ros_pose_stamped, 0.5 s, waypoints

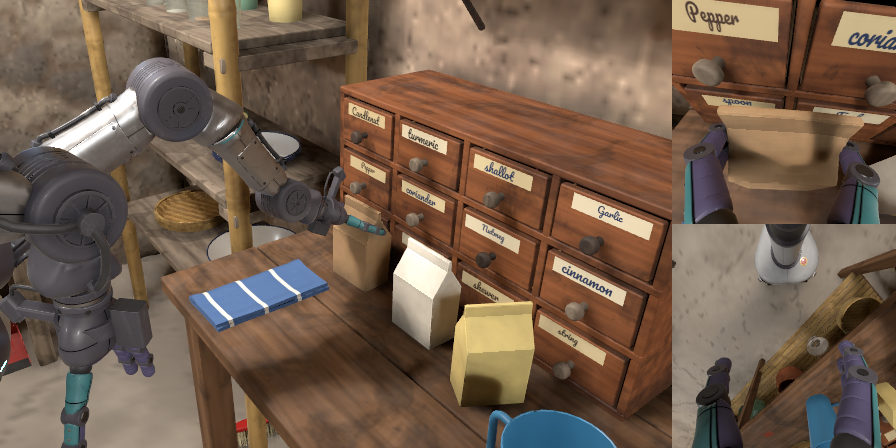R 272 -36 1011, 0 0 -100, 0 100 0, 83, tips 0 -50 96, 8 49 97, -8 49 97. L 389 531 888, 58 65 -50, 75 -67 0, 76, tips 0 46 96, 8 -41 97, -8 -42 96. Camera 498 -345 1349, -15 87 -47, 99 17 0
right_pose: {position: {x: 0.2718, y: -0.0362, z: 1.0110}, orientation: {x: 0.000, y: 1.000, z: 0.000, w: 0.001}}
right_gripper: {position: 0.0832}
right_thumb: {thumb_x: 0.0000, thumb_y: -0.0498, thumb_z: 0.0961}
right_index: {index_x: 0.0076, index_y: 0.0490, index_z: 0.0969}
right_middle: {middle_x: -0.0076, middle_y: 0.0490, middle_z: 0.0969}
left_pose: {position: {x: 0.3895, y: 0.5314, z: 0.8883}, orientation: {x: -0.790, y: -0.354, z: -0.457, w: 0.204}}
left_gripper: {position: 0.0759}
left_thumb: {thumb_x: 0.0000, thumb_y: 0.0461, thumb_z: 0.0959}
left_index: {index_x: 0.0076, index_y: -0.0407, index_z: 0.0967}
left_middle: {middle_x: -0.0076, middle_y: -0.0416, middle_z: 0.0964}

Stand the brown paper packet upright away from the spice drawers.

right_pose: {position: {x: 0.2718, y: -0.0363, z: 1.0111}, orientation: {x: 0.000, y: 1.000, z: 0.000, w: 0.001}}
left_pose: {position: {x: 0.3771, y: 0.5185, z: 0.9149}, orientation: {x: -0.790, y: -0.354, z: -0.457, w: 0.204}}
left_gripper: {position: 0.0599}
left_thumb: {thumb_x: 0.0000, thumb_y: 0.0418, thumb_z: 0.0973}
left_index: {index_x: 0.0076, index_y: -0.0361, index_z: 0.0977}
left_middle: {middle_x: -0.0076, middle_y: -0.0368, middle_z: 0.0975}
